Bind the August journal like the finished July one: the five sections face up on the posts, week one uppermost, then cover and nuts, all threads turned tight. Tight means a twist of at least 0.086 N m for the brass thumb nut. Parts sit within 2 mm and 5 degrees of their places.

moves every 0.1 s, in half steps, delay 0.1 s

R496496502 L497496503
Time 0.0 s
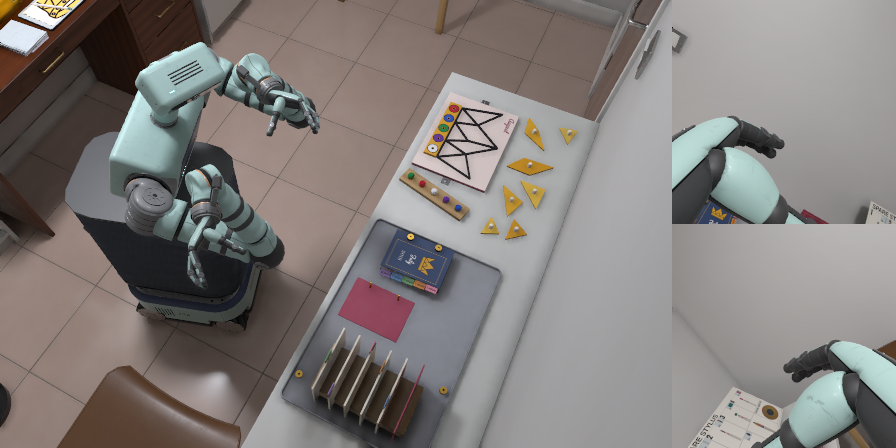C561 R439765372570509429429496430080t513490603i518589604m503590605e450831415 L471759453505513401401513497081t513510603i518411604m503410605e468822521

R496492502 L496492502
R495484502e499496527 L495484502e494496501
R495474502499500498500e494488546 L493474503499500498500e486488502
R492464506e483482547 L491464504e481478506
R493458505e478476545 L491458504e477472508
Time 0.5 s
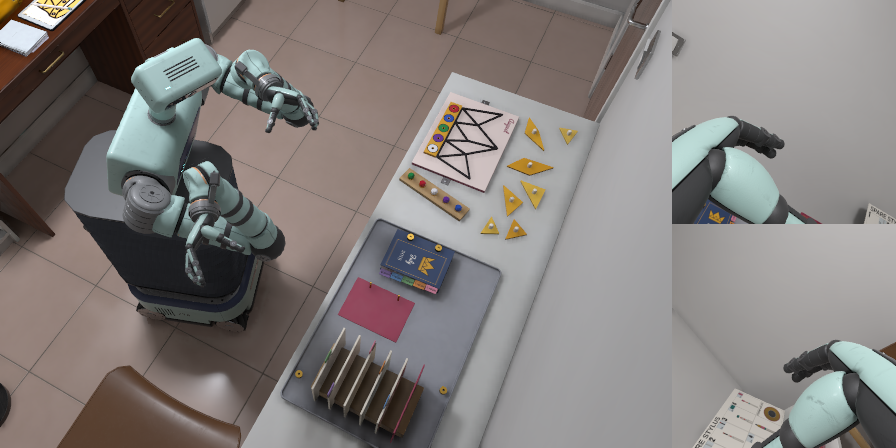C561 R439761372570509429429497430080t513490603i518589604m503590605e450828420 L471755453505513401401513497081t513510603i518411604m503410605e467820520

R495450502e476466545 L495450502e477464508
R496446502e478458545 L496446502500500500500e477458508
R498446501500500500500e478458540 L499446503e479458507
R501452502e477464532 L499452503e480462509
R501458502e474468526 L499458503e481466511
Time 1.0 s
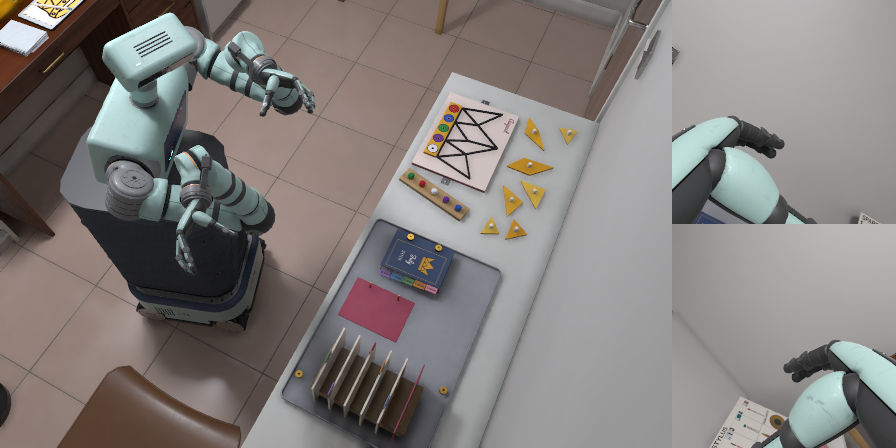C561 R437747372570508429429497430080t513490603i518589604m503590605e444816431 L469741453505513401401514497081t513510603i518411604m503410605e460808521

R498458501e476466526 L499458503e481464511
R496456502e478462525 L498456501e482464510
R499458503e477466523 L498460501e482466510
R499458503e478464520 L499458503e482464508
R498460501e478464520 L499458503e482464508
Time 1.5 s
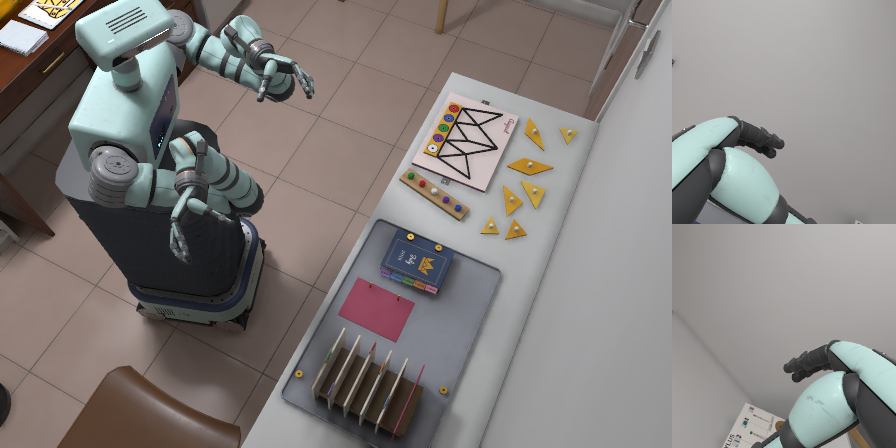C561 R438736373570508429429497430080t513490603i518589604m503590605e438805438 L470730453505513401401514497081t513510603i518411604m503410605e455797523

R498456501e480460520 L498458501e484462507
R498458501e480462520 L498460501e484464507
R498458501e480460520 L499458503e485462506
R501456502e482458519 L499456503e485462505
R501456502e484458518 L499456503e485460505
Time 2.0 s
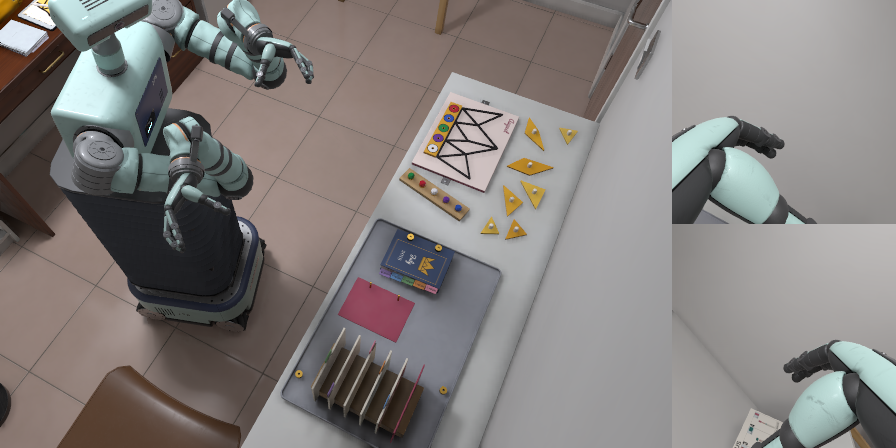C561 R438725372570508429429497430080t513490603i518589604m503590605e433793443 L470719453505513401401514497081t513510603i518411604m503410605e451786525

R499458503e484458518 L500458500e486462504
R498460501e486458517 L500460500e486462504
R500460500e485460515 L498462501e486464504
R498460501e485458515 L499460503e486464502
R499458503e486456517 L499458503e487460501
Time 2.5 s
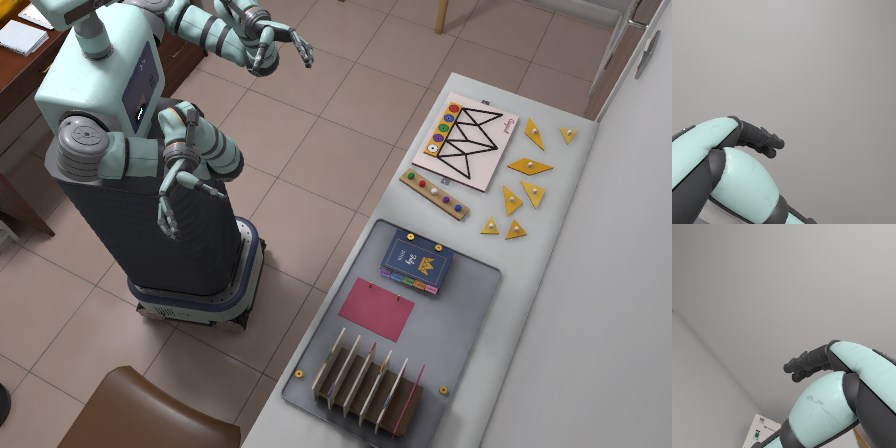C561 R438714372570508429429497430080t513490603i518589604m503590605e429781448 L470708453505513401401514497081t513510603i518411604m503410605e447775525

R499458503e488456516 L500460500e487462501
R501460502501500502500e488454518 L500460500e488462499
R500464500e487456519 L499462503e488466499
R498470501e485464520 L499470503501500502500e485472500
R498478501e487474519 L500480500e486482497
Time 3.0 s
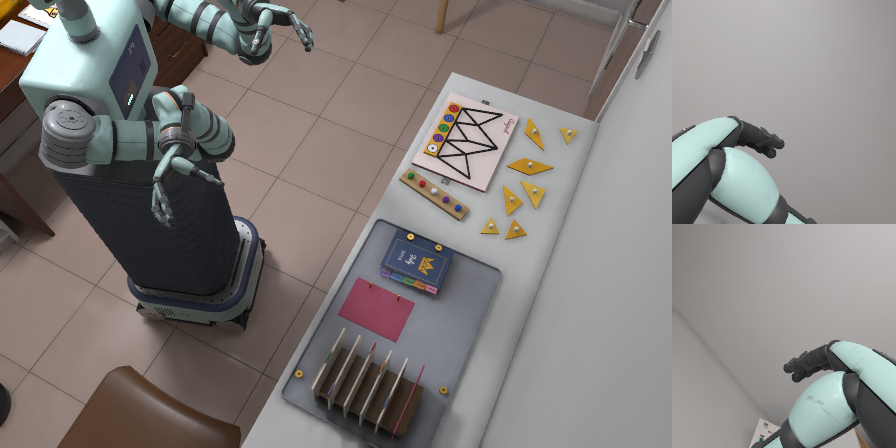C561 R439704372570509429429496430080t513490603i518589604m503590605e426769453 L471698453505513401401513497081t513510603i518411604m503410605e443765525

R498488501e494484516 L500490500e491494495
Re500494509
R501496502
hold
hold
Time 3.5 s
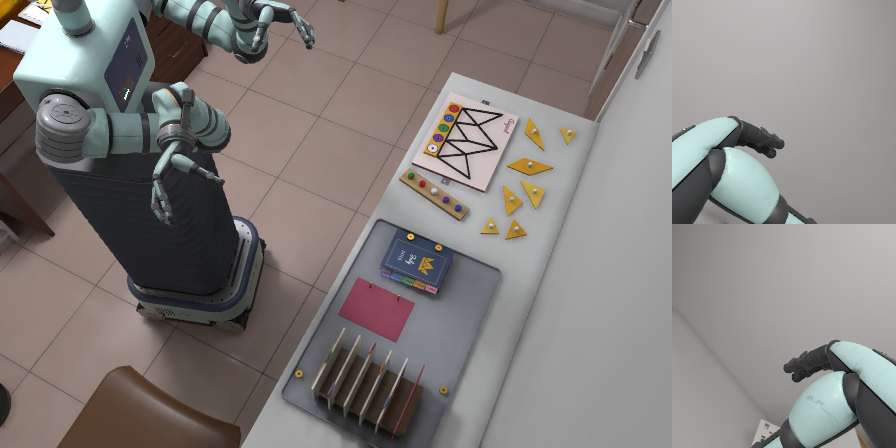C561 R439703372570509429429496430080t513490603i518589604m503590605e424765456 L471697453505514401401512497081t513510603i518411604m503410605e441763524

hold
Re501506487
Re503518466
Re501522454
Re501518462
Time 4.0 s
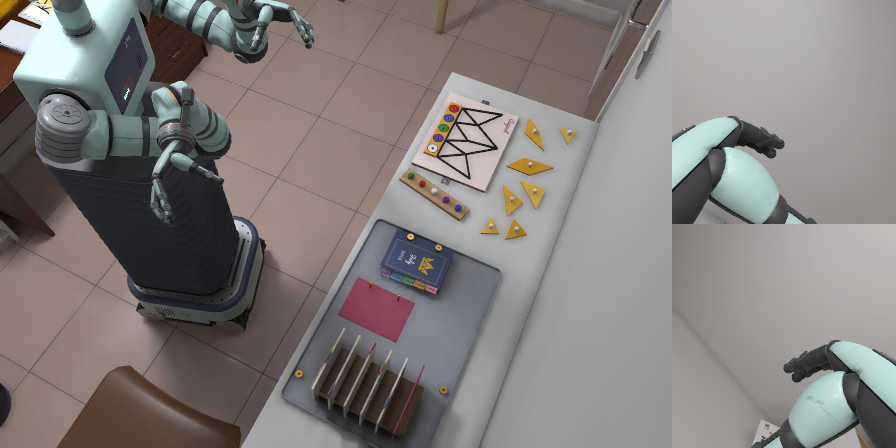C561 R439703373570509429429496430080t513490603i518589604m503590605e424766453 L471697453505513401401513497081t513510603i518411604m503410605e441763524

hold
hold
hold
B501500500
B506497498
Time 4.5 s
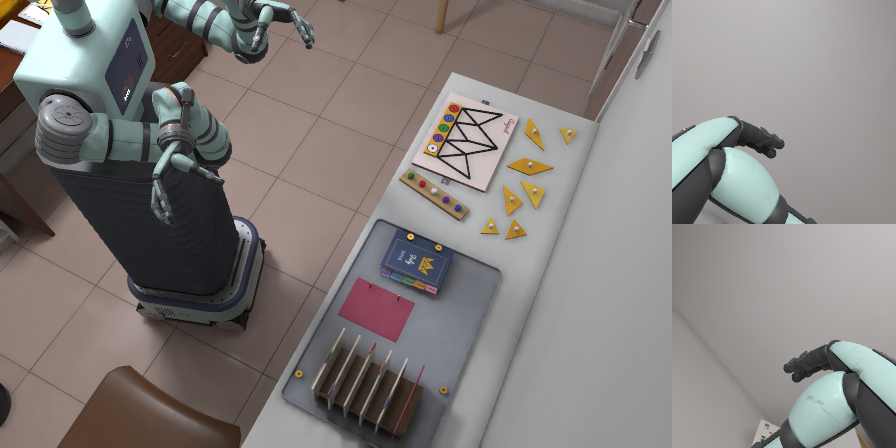C561 R439703372570509429429496430080t513490603i518589604m503590605e424768448 L471697453505514401401513497081t513510603i518411604m503410605e441763524

B515493495
B525489492
B533485489
B541480487
B549477484
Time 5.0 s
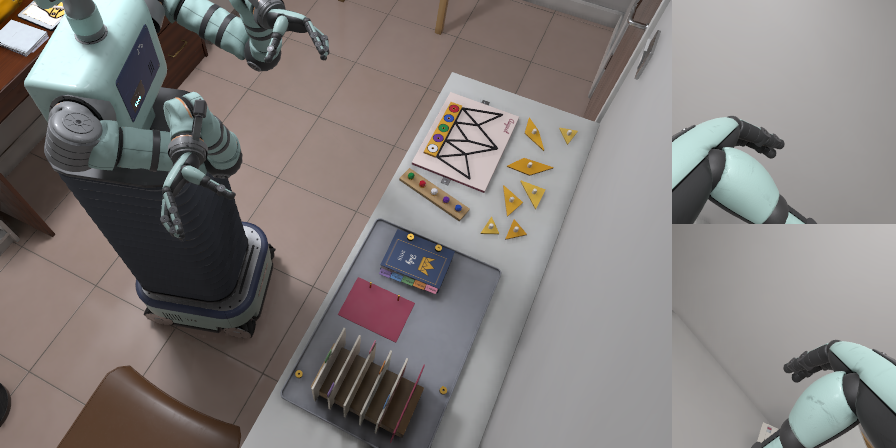C561 R446702363568509427427496432080t513490603i518589604m503590605e432768441 L480697443502513401401513500081t513510603i518411604m503410605e451763516

B554475482
B557473481
B559472481
B560472481
B559473481
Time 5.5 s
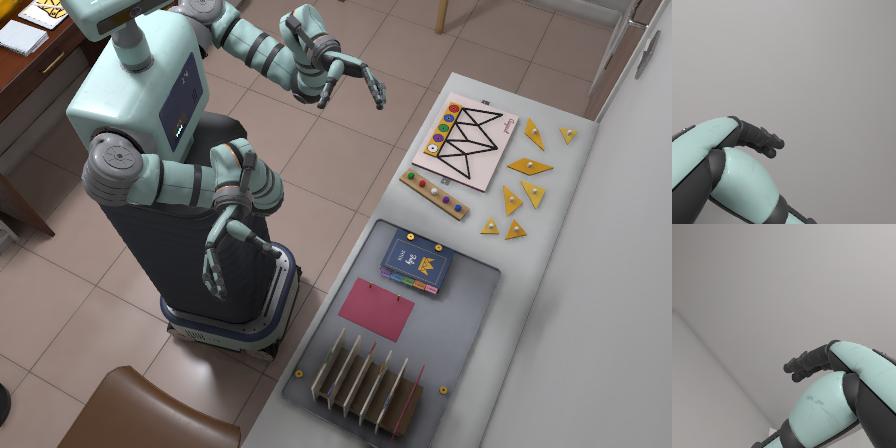C561 R465702337563509423422496437080t513490603i518589604m503590605e455768417 L505697414495513401401513507081t513510603i518411604m503410605e479763491

B555474482
B550476484
B544479486
B537483488
B529487491
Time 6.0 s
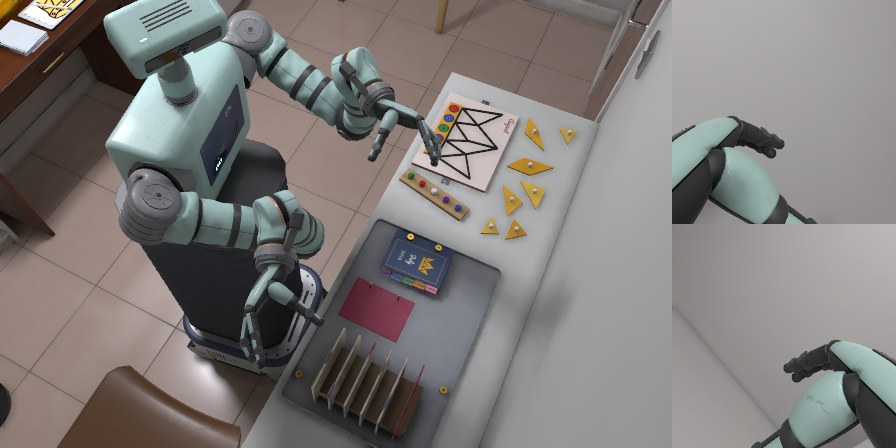C561 R481703312558510419419496442080t513490603i518589604m503590605e476768392 L525697386489514402402512513081t513510603i518411604m503410605e505763464

B519492494
B509496497
hold
hold
hold
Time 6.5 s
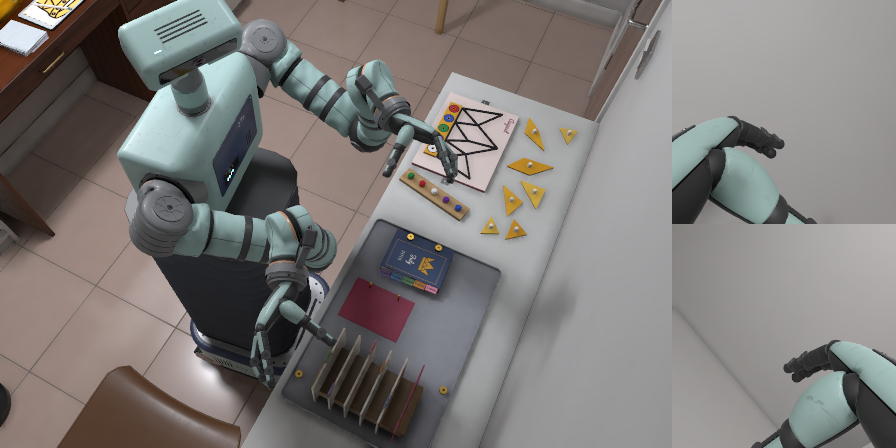C561 R484703306556509418418496443080t513490603i518589604m503590605e482768384 L530697380487514402402512514081t513510603i518411604m503410605e512763455

hold
hold
hold
hold
hold
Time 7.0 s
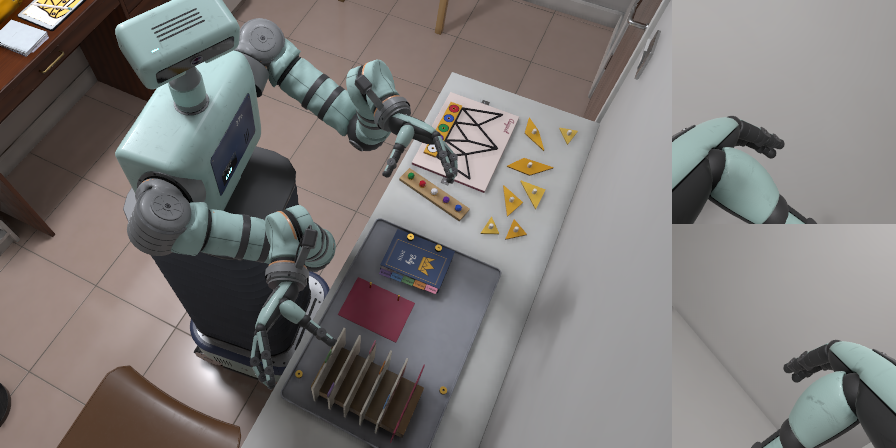C561 R484703306556509418418496443080t513490603i518589604m503590605e482768384 L530697380487514402402512514081t513510603i518411604m503410605e512763456

hold
hold
hold
Ri501500500
Rm501500500
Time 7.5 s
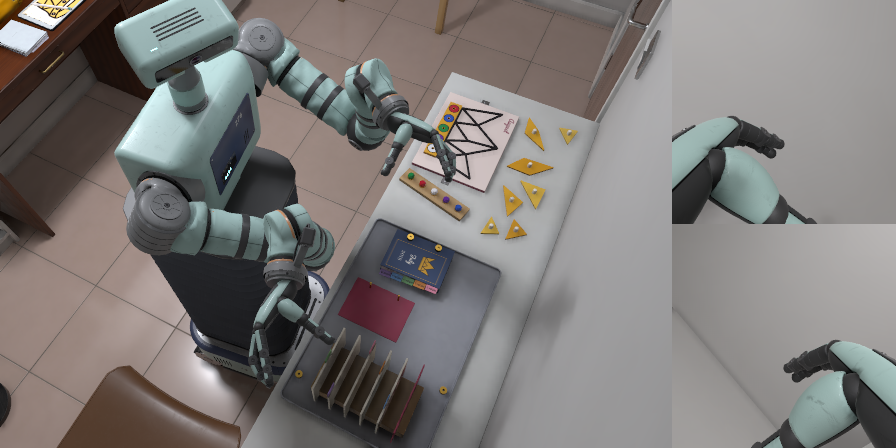C561 R484702306556509418418496443080t513490603i518589604m503590605e482768384 L529697380487513402402513514081t513510603i518411604m503410605e512763456

Ri502500500m502500500
hold
hold
hold
hold
R504502498501496502500t500501500i500497501m500499500 L503504503501500497500e507502512
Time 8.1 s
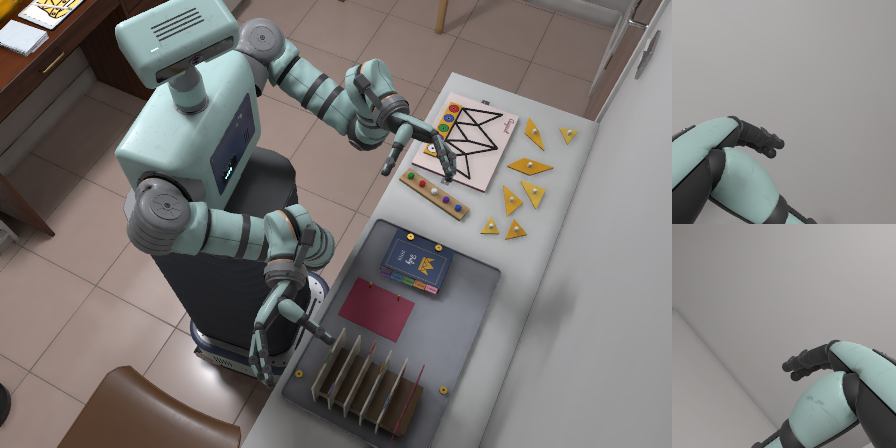C561 R484702306556509418418496443080t513490603i520589604m505590605e482768384 L529697380487513402402513514081t513510603i518411604m503410605e512763456

R509510496500492504500t500506501i500491501m500493500e493516488 L511514506505500496500e517504528
R519520494499486507500t500511501i500486501m500488500e484532479 L522530510509498492500e527504551
R528532490500480509500t500515501i500488500m500488500e478540475 L530544513512496488500e532504569
R536542487499474512500t500513500i500490500m500488500e471546469 L540558517515496485500e525514568
R541548484498468516500t500512500i500489500m500488500e465550461 L546568519519498483500
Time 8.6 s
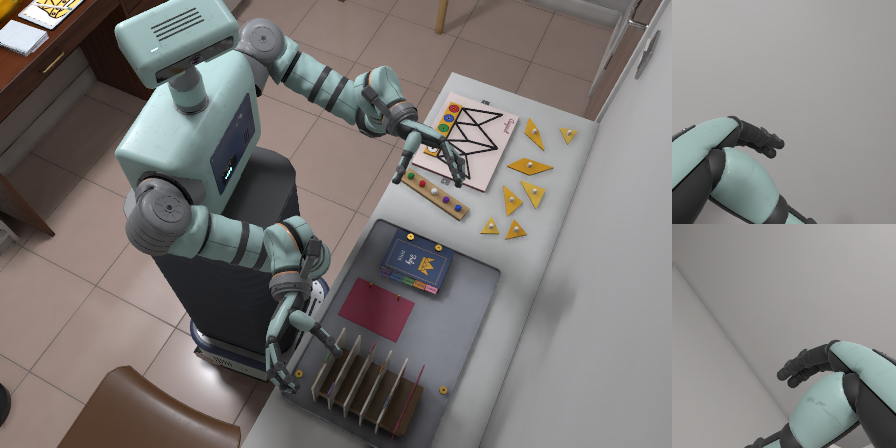C561 R490709304566513426426491433061t513502605i520575605m505578605e479774380 L535706382491522403403519514081t513510603i518411604m503410605e517764466

R543550483498466516500t500512500i500489500m500488500e460550454 L547572518521498482500
R541552484500466515500t500513500i500489500m500488500e455550452 L547570518521496482500e497532538
R538554488500466515500t500511500i500488500m500488500e449548453 L546572519521496482500e493534534
R535556491498466516500t500510500i500494500m500488500e442546453 L544570520520496480500
R531560497499466518500t500503500i500494500m500495500e435546452 L544572525520496480500
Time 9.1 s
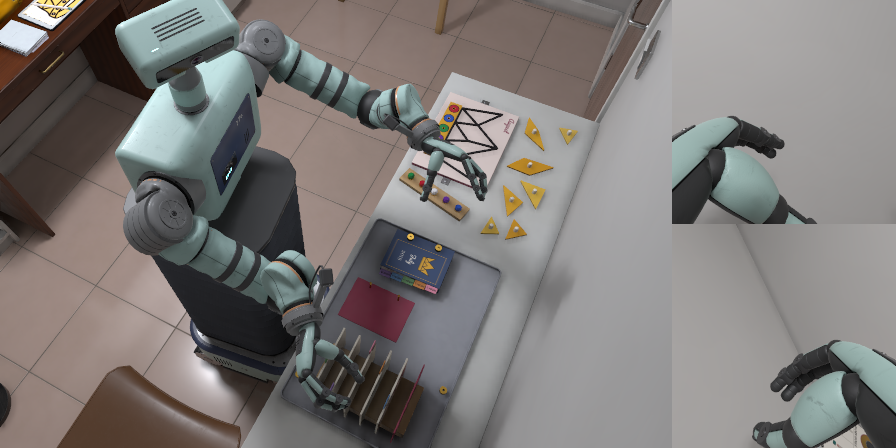C561 R502724301583523448452481415027t513519605i520558606m505559605e468788368 L549727387499541409407532516081t513510603i518411604m503410605e518772479

R527560501501466517500t500504500i500496500m500495500e429542448 L541572530521496482500
R524562505500466515500t500502499i500497499m500498499e422540447 L539572533521496482500
R521564508498466516500t501512497i499494498m500493498e418534448 L538570536519496483500
R517566510499466518500t500501500i500499500m500499500e425530463 L534570538519496483500
R514566511501466517500t500507498i500496499m500497499e431524478 L533570540520496480500
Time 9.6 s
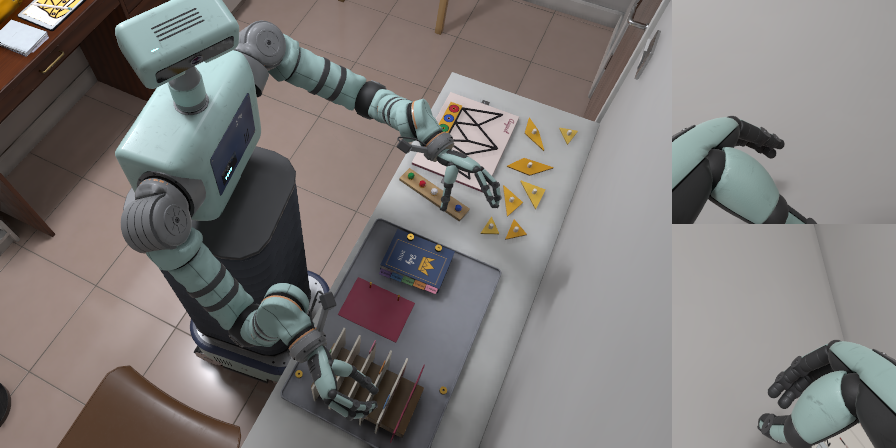C561 R510743302590537475484474405011t513528603i519551604m505551604e448799354 L561748396510557418413545520081t513510603i518411604m503410605e516778492

R508568514500466515500t499497501i501502501m500502501e433522486 L533572540520496480500
R504568518498466516500 L532570543519496483500
R498570521498466516500 L531572545519496483500
R494572520500466515500 L527570547521496482500
R488574523500466515500m500501500 L524568549521496482500
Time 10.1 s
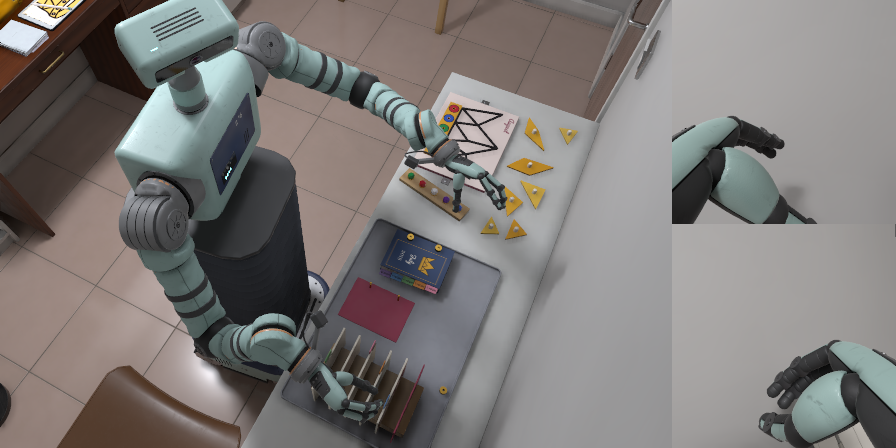C561 R512761307587549500515473405013t512526604i520553605m505552605e429805350 L570767407523567429420554525081t513510603i518411604m503410605e512783504

R484572524498466516500 L521566552521496482500
R479572527499468518500 L516566556520496480500
R473574529501468517500 L514566557520496480500
R467576530500466515500 L513566560521496482500
R463574529498466516500 L513564560519496483500
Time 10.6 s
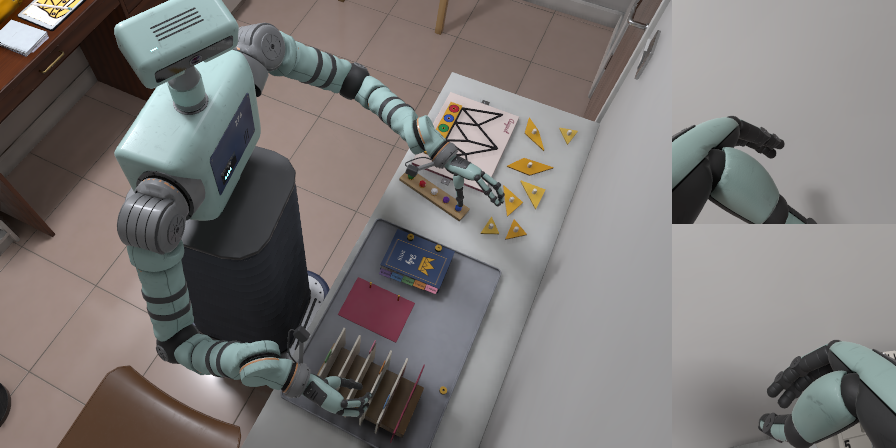C561 R506785315573563528550479416014t512526604i520553605m505553605e410807348 L576788423539574446430562535081t513510603i518411604m503410605e506787516

R457576532498466516500 L512558556519496483500
R455576531501468517500 L510552548517498484500
R456574528500468515500e449488498 L509542540512498488500
R461574526500470515500e463490501 L507532532509498492500
R472570517499474513500e479492496 L503522523508498494500
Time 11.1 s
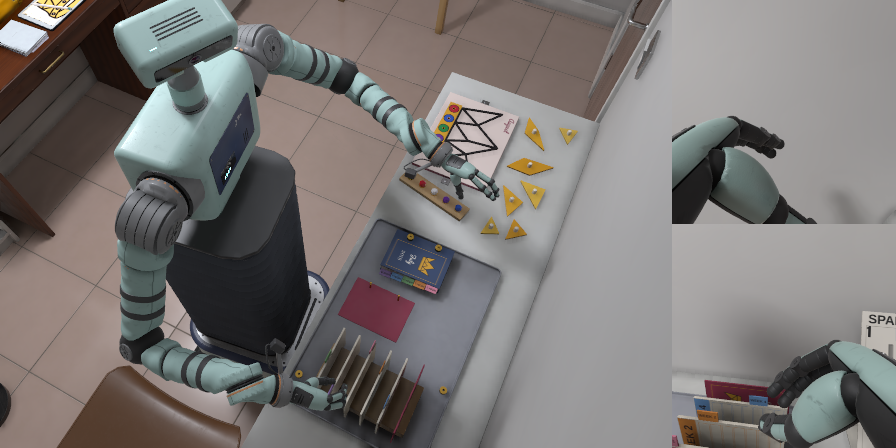C561 R494807324551572546576487436014t512526604i520553605m505553605e391804347 L580804437551575458438566543081t513510603i518411604m503410605e499791523

R483562505499478512500e492494492 L501512513505498496500
R491548500500484509500 L501504506
R497532497500490504500
R498514501499496503500
hold
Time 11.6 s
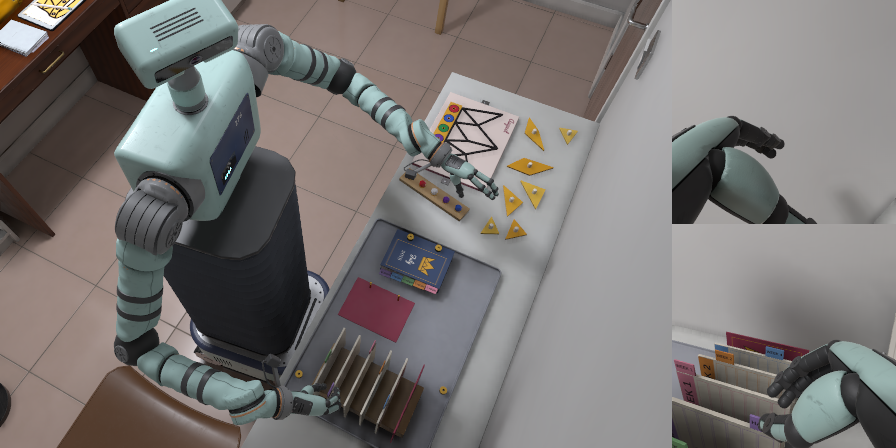C561 R490821325538576553586493449014t512526604i520553605m505553605e389802345 L580806439553575461439566545081t513510603i518411604m503410605e497792524

hold
R498496501
hold
R498496501 L498496501
R498494501 L496494502
hold
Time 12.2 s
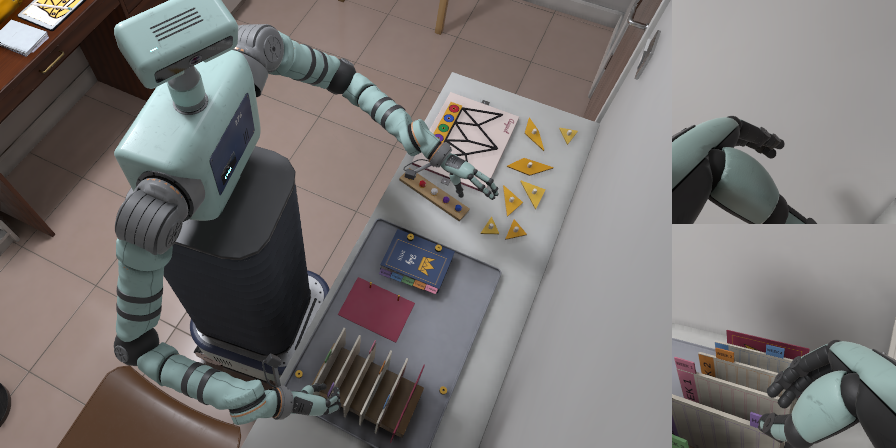C561 R490821325538576553586493449014t512526604i520553605m505553605e389802345 L580806439553575461439566545081t513510603i518411604m503410605e497792524

hold
hold
R501502506
R503510512
R507518516
R511522521
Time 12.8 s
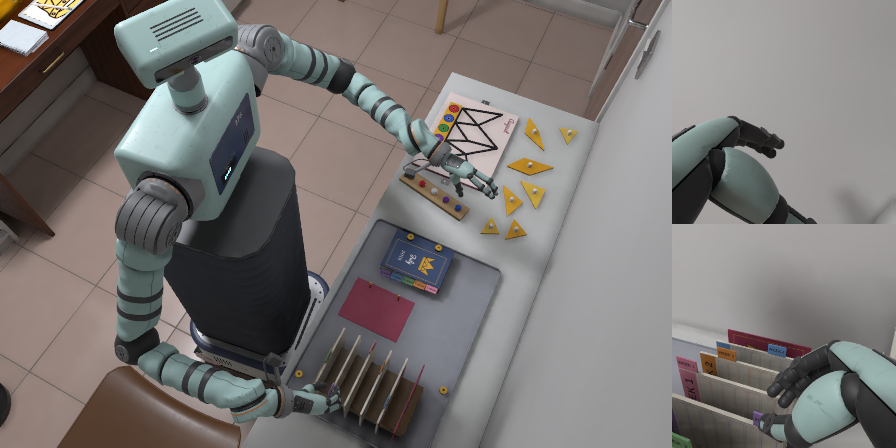C561 R491822326538576553586493449014t512526604i520553605m505553605e389803346 L580806440553575461439566545081t513510603i518411604m503410605e497792525

R510524524
R510526522
R509524520
R508520518
R506514515
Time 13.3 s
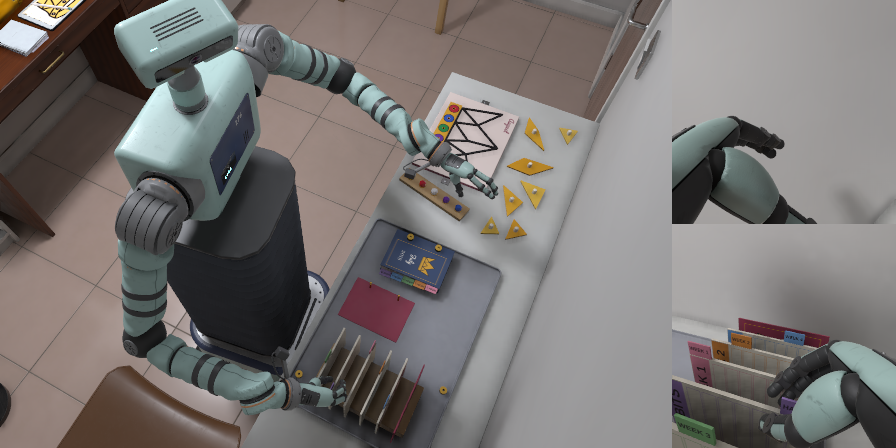C561 R494830332538576553586493449014t512526604i520553605m505553605e391806351 L580806440553575461439566545081t513510603i518411604m503410605e497792525

R503510512
hold
R498500501
hold
hold
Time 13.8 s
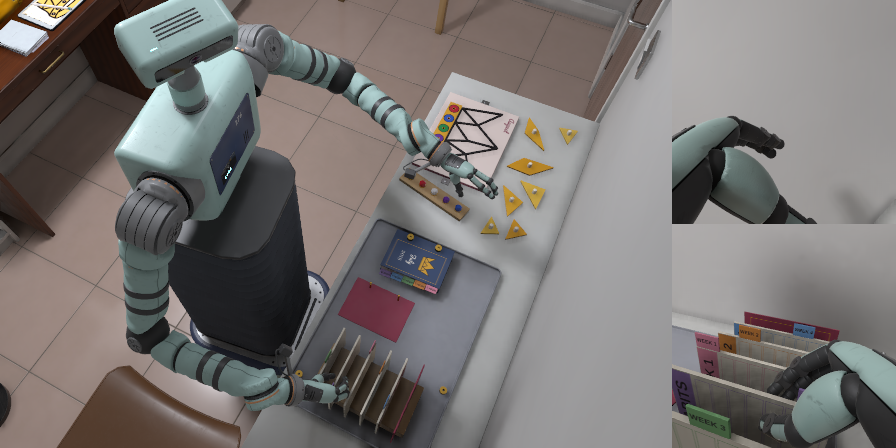C561 R495833334538576553586493449014t512526604i520553605m505553605e392807353 L580806440553575461439566545081t513510603i518411604m503410605e497792525

Rt500502500i500497500m500497500
Rt500504500i500495500m500495500
Ri500494500m500495500
Rt500504500i500494500m500495500
Rt500504500i500494500m500495500
Rt500504500i500494500m500495500
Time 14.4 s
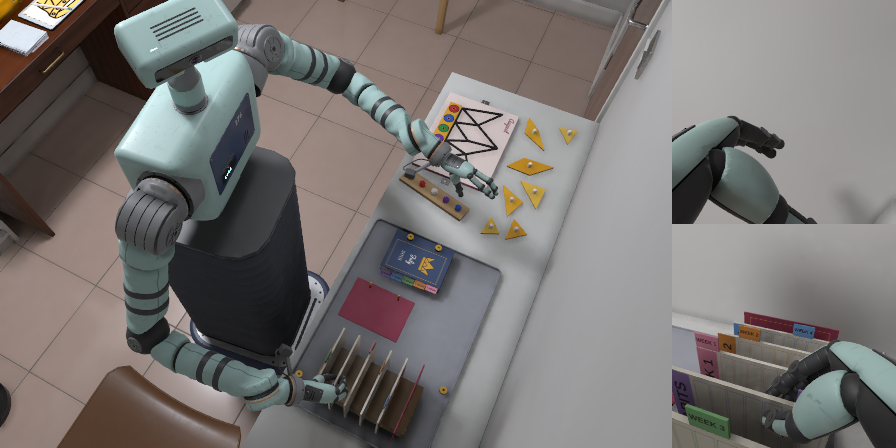C561 R495833334538576553586493449004t512530604i520546606m505547605e392807353 L580806440553575461439566545081t513510603i518411604m503410605e497792525

Rt501500500i499497499m500499500
Rt502514494i497492496m499494496
Rt504527486i496487493m499488492
Rt505536478i495483490m499485489
R498494501t505534479m500486491
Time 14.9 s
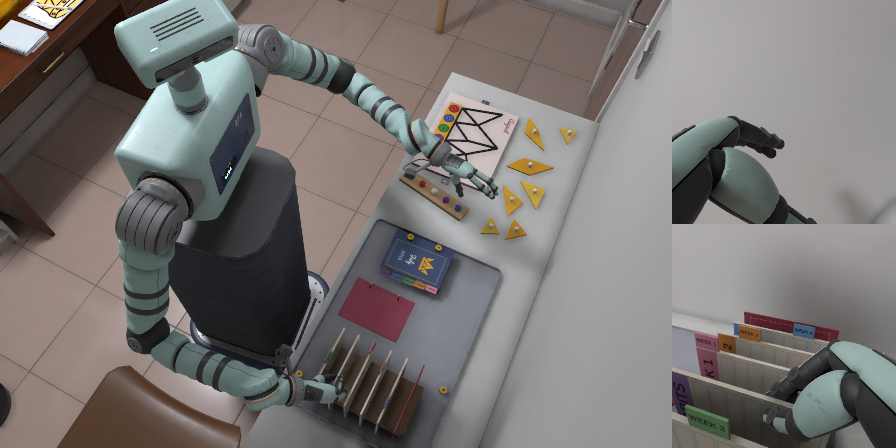C561 R495833334538576553586493449000t513532604i521543606m503544604e392807353 L580806440553575461439566545081t513510603i518411604m503410605e497792525

R498482501t505534479m501485491e503500501
R499466503t505533480i494482490
R501450508
R507440516502500499500
R520448541504502500500
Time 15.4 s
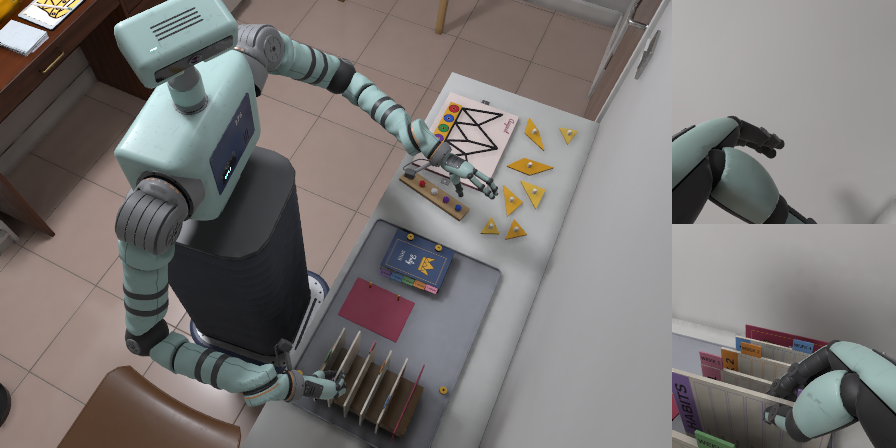C561 R496825335538576552585493448000t512533603i520544605m504544604e392807352 L580806440553575461439566545081t513510603i518411604m503410605e497792525

R534462568507504501500e530516519
R543470584510506502500e545526537
R548476590510508502500
R549478592510508502500
R546478591512506501500 L498496501
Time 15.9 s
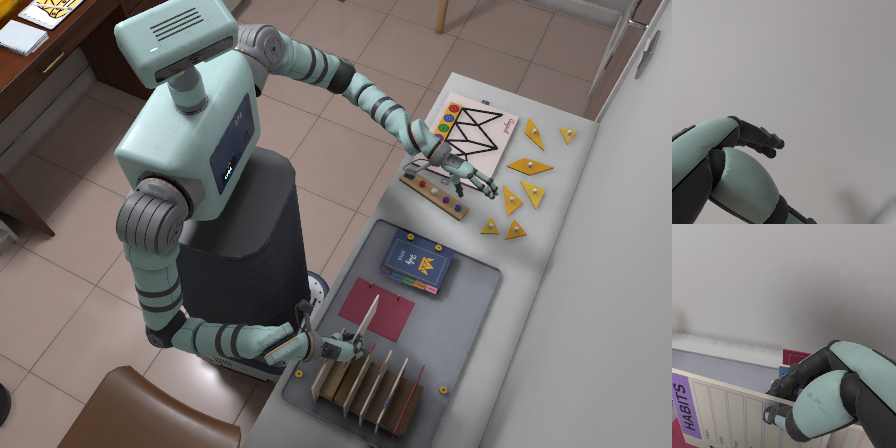C561 R506816355539573556582499443000t512533603i520544605m504544604e401811358 L580806440553575461439566545081t513510603i518411604m503410605e497792525

R537486580514508503500
R526496565517512504500e527508532
R516506547521516504500e508502514
R506516533527520506500e497502508
R500522524529522507500e490500502
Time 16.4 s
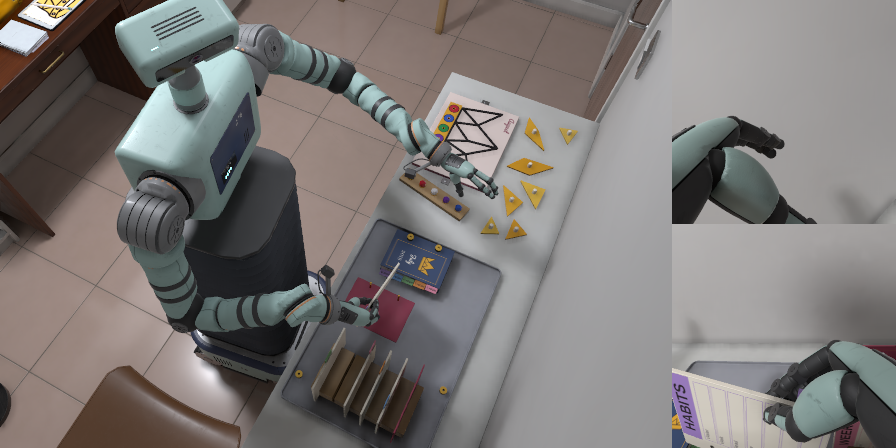C561 R515816373544565562575512435000t512533603i520544605m504544604e410814367 L580806440553575461439566545081t513510603i518411604m503410605e497792525

R498524521529522507500e487500495
R495526519529522507500e487500501
R495528519530522509500e489502509
R496526521530522509500e491500504
R496524521529522507500e490500502
